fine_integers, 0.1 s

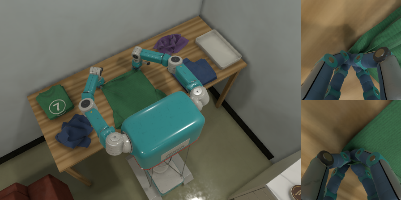R 622 -164 801, 11 0 -99, 0 100 0, 2, tips 0 -6 122, 7 0 123, 0 9 116, -11 0 123. L 624 158 802, 12 0 -99, 1 -100 0, 0, tips 0 5 115, 2 0 121, 0 -6 125, -10 0 124. Base. Camera -385 321 2351, 40 -24 -88, -52 -86 0
62226,-16418,80077,-21,30265,-51,160,0,-570,12181,659,0,12332,0,930,11566,-1067,0,12288,62364,15798,80168,-31338,-226,-1828,0,0,506,11495,151,0,12066,0,-623,12477,-957,0,12448,0,0,0

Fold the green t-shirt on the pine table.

62230,-16421,80069,-18,30268,-54,3810,0,-2670,12281,2659,0,12232,0,2730,12366,-2667,0,12288,62373,15801,80165,-31337,-227,-1829,0,0,-942,10337,-3446,0,7818,0,3761,7178,3621,0,7269,0,0,-2
